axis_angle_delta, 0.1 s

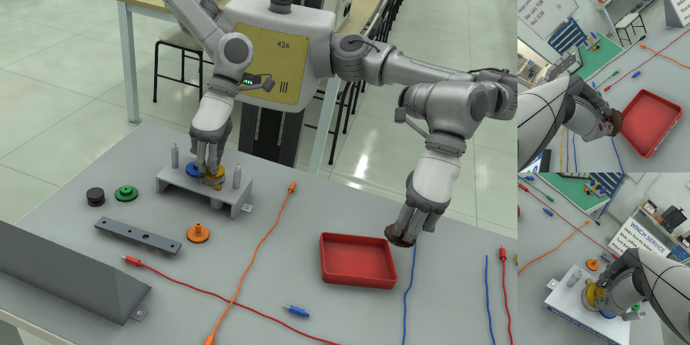R 589 8 94, 0 0 -100, 100 -10 0, 17, tips 16 33 134, 26 66 136, 7 67 136, -11 45 64. L 673 403 128, 0 0 -100, -100 10 0, 9, tips 16 -36 134, 26 -63 136, 7 -61 135, -11 -46 63. Camera 1286 244 648, -78 -15 -61, -27 96 11

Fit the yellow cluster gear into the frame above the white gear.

right position: -0.1 0.0 1.3; gripper: 2.0; thumb: 0.0 -0.1 0.0; index: 0.0 0.1 0.0; middle: 0.0 0.1 0.0; ring: 0.0 0.0 0.0
left position: 0.0 0.0 0.0; gripper: 0.0; thumb: 0.3 -0.6 -0.2; index: -0.1 0.5 -0.2; middle: 0.0 0.2 -0.1; ring: 0.0 0.0 0.0
